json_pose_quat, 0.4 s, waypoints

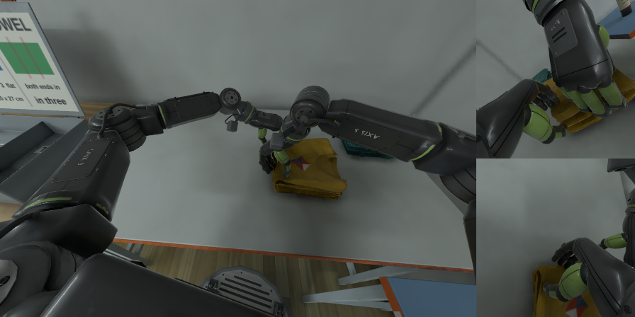R 423 -12 73, -16 -34 -93, 42 83 -38, 44, tips 15 17 125, 21 76 125, 4 77 125, -12 76 121, -28 79 109. L 539 2 80, 5 -37 -93, -13 92 -38, 41, tips 15 -19 124, 21 -75 125, 4 -75 125, -12 -75 122, -27 -76 110. Base. Camera 100 22 459, 65 18 -73, 27 -96 0
{"right": {"position": [0.423, -0.012, 0.073], "rotation": [0.041, -0.225, -0.955, 0.188], "gripper": 0.044, "thumb": [0.015, 0.017, 0.125], "index": [0.021, 0.076, 0.125], "middle": [0.004, 0.077, 0.125], "ring": [-0.012, 0.076, 0.121], "little": [-0.028, 0.079, 0.109]}, "left": {"position": [0.539, 0.002, 0.080], "rotation": [0.010, -0.066, 0.979, -0.192], "gripper": 0.041, "thumb": [0.015, -0.019, 0.124], "index": [0.021, -0.075, 0.125], "middle": [0.004, -0.075, 0.125], "ring": [-0.012, -0.075, 0.122], "little": [-0.027, -0.076, 0.110]}, "base": [0.000, 0.000, 0.000]}

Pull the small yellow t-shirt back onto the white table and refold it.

{"right": {"position": [0.415, -0.016, 0.122], "rotation": [0.038, -0.314, -0.941, 0.121], "thumb": [0.015, 0.018, 0.125], "index": [0.021, 0.077, 0.125], "middle": [0.004, 0.076, 0.125], "ring": [-0.012, 0.077, 0.121]}, "left": {"position": [0.545, 0.020, 0.130], "rotation": [0.011, -0.103, 0.988, -0.110], "little": [-0.027, -0.077, 0.110]}}
